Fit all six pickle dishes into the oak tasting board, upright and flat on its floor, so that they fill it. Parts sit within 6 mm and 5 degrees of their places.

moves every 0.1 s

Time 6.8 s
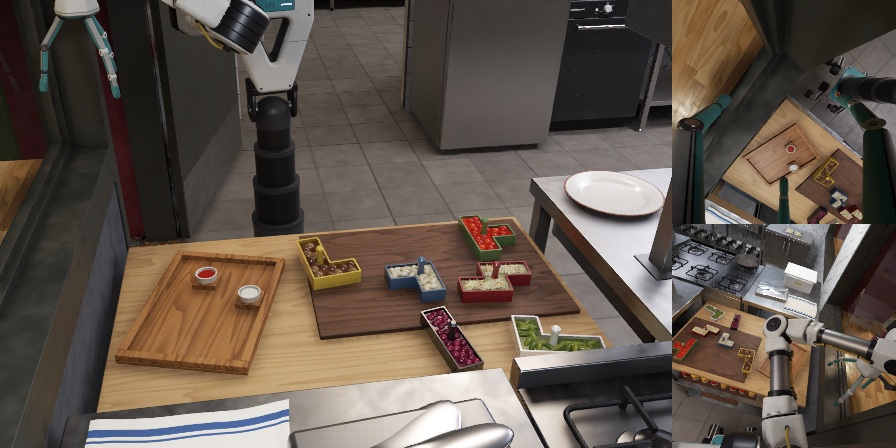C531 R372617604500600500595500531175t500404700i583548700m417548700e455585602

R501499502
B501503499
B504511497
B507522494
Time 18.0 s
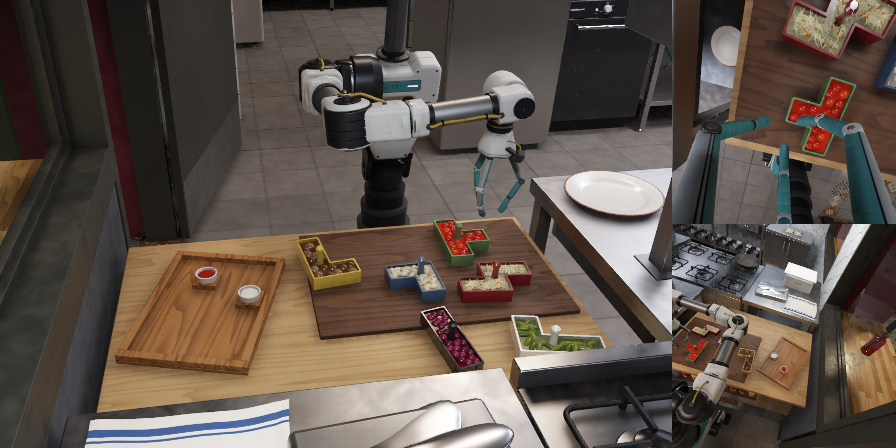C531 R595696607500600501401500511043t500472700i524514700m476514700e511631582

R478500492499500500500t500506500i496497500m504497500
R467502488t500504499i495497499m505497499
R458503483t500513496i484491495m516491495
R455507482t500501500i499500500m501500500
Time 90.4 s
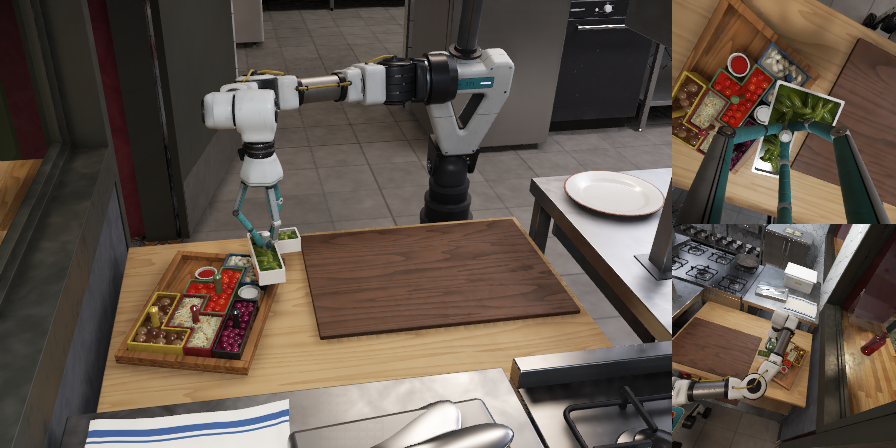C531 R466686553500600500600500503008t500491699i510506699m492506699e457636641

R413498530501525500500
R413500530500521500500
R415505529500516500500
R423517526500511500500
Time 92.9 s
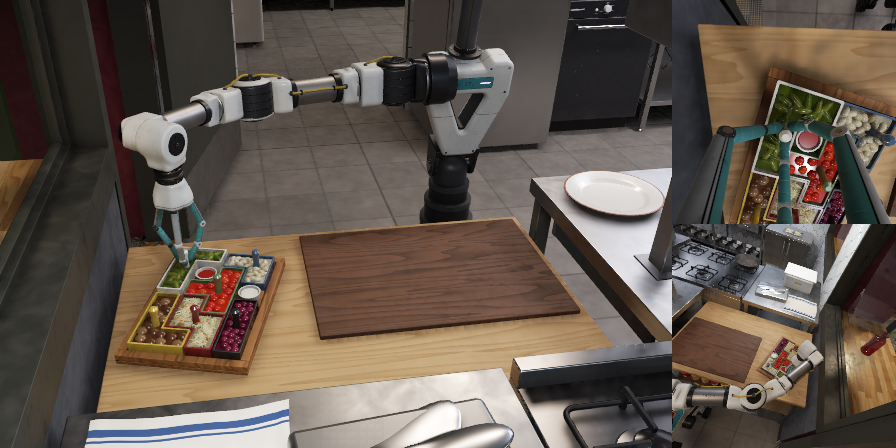C531 R418708568502600504594499465008t500491699i510506699m492506699e454641648

R502509501
R502505502
hold
hold
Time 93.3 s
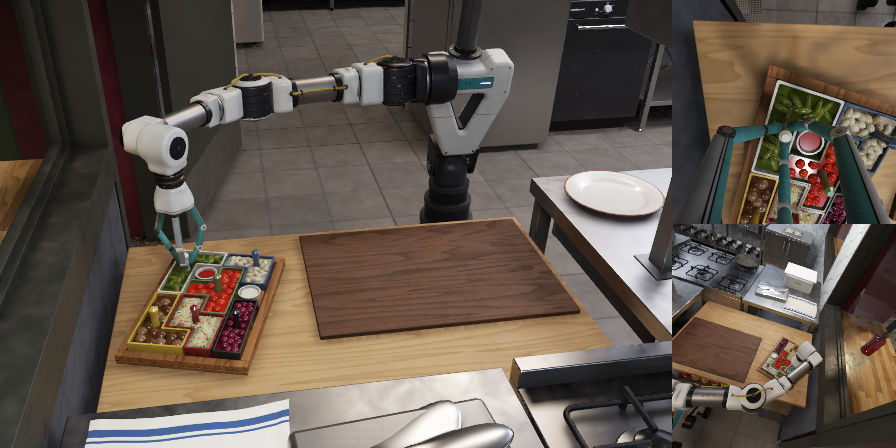C531 R418709568502600503594499465008t500491699i510506699m492505699e454641649

hold
R501502501t500510497i485492494m513491494
R501503501t500499500i500500501m500500501
R501502502i501500500m499500500
R501501502t500499500i501501500m499501500
R501498502t500499499i501501499m499501499
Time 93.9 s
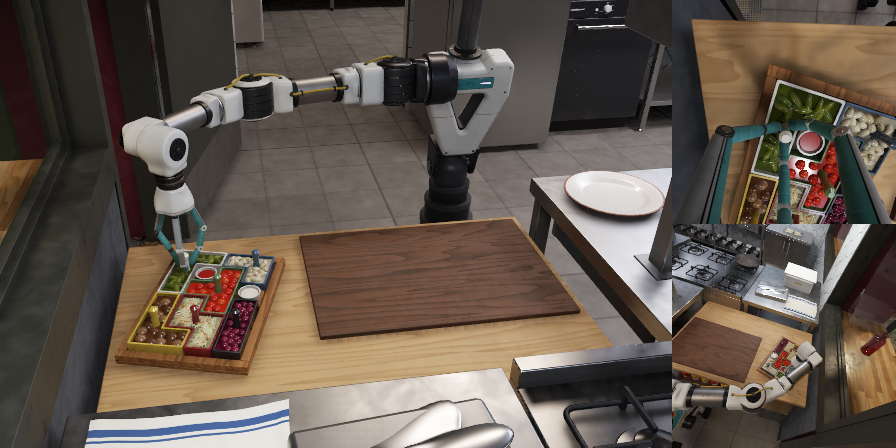C531 R418710568502600503594499465012t500489699i512507699m490506699e454641649

R501495502t500498500i502501500m498501500
R501489502t500491500i507504500m492505500
R501479502
R502461502t500494500i503502500m494503500
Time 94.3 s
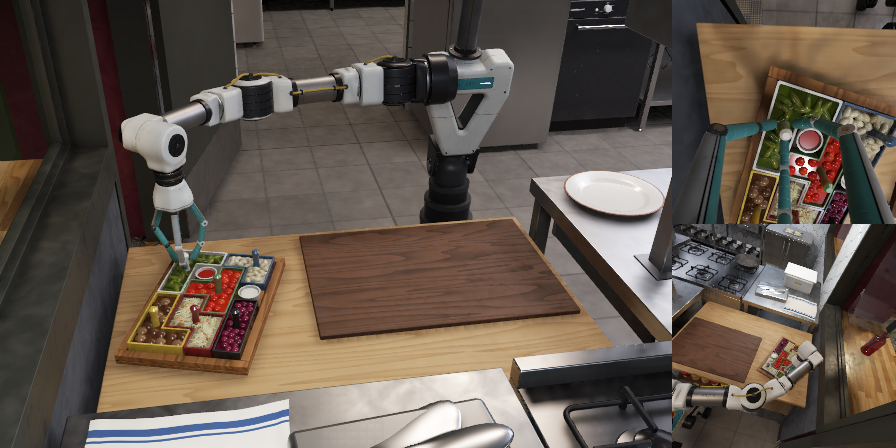C531 R418707568502600503594499465029t500480699i519511699m483511699e454640649

R502444502499500501500
R502430501498500501500
R502426502497500502500
R502437502
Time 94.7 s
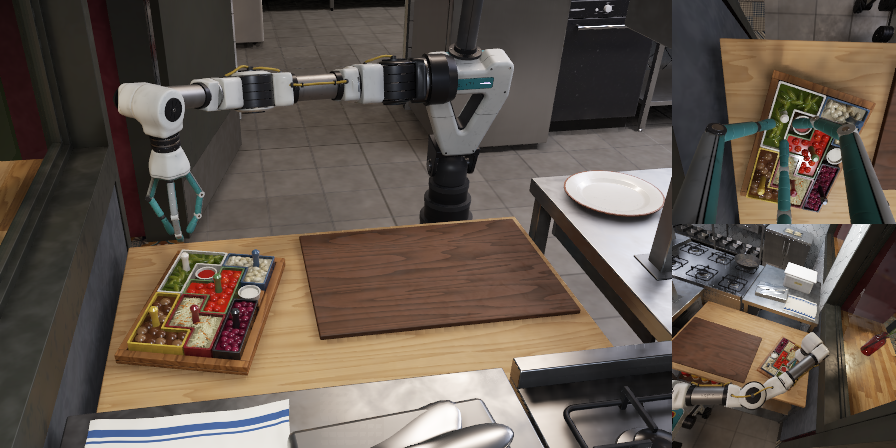C531 R418687568501600501594499465030t500479699i518511699m481511699e455636648

R502453502
R502472503
R501485502500500501500
hold
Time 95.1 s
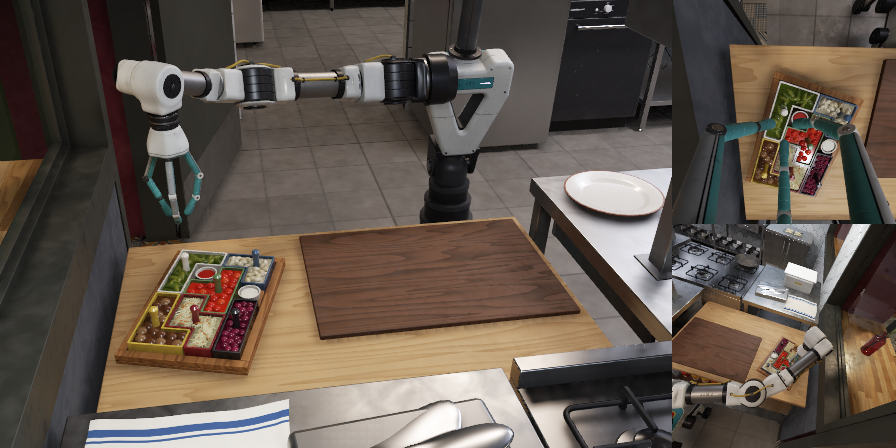C531 R418678568501600500594499465030t500479699i518511699m481511699e456633646

R501496501
hold
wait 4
R502498501
R503498501
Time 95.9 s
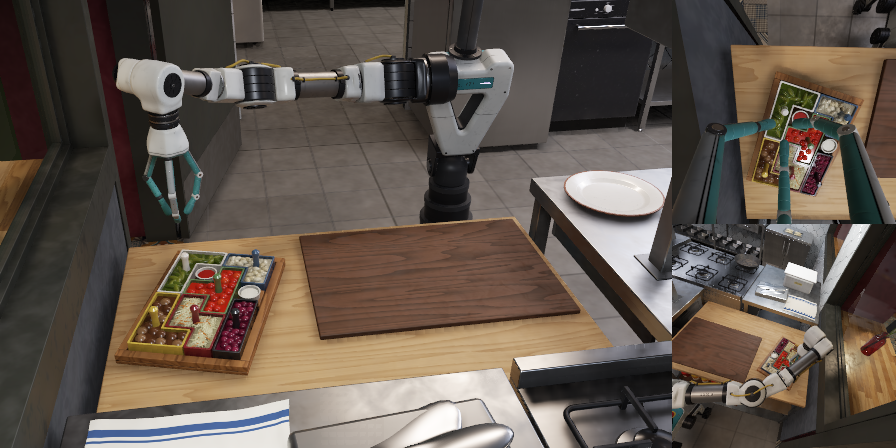C531 R418677568500600500594500465030t500479699i518511699m481511699e456632646

hold
hold
hold
hold
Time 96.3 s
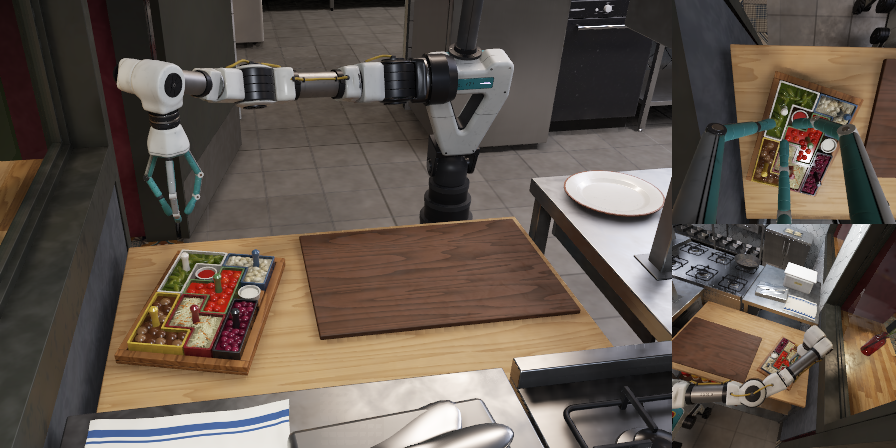C531 R419677568500600500594500465030t500479699i518511699m481511699e456632646

hold
hold
hold
hold
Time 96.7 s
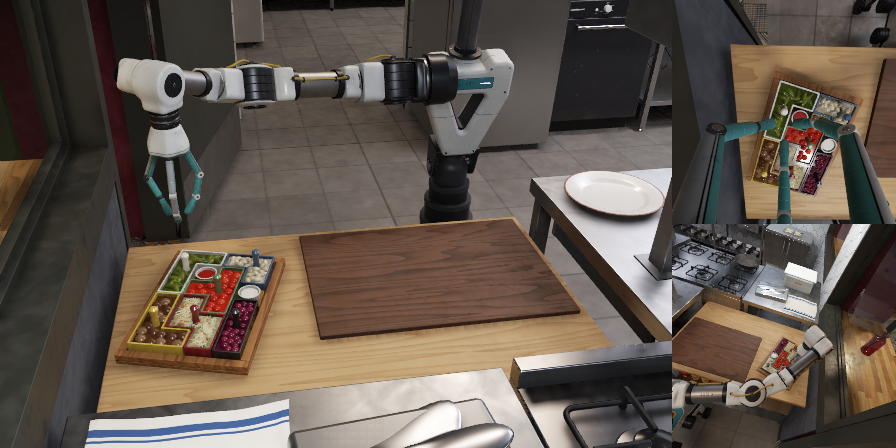C531 R419677568500600500594500465030t500479699i518511699m481511699e456632646

done
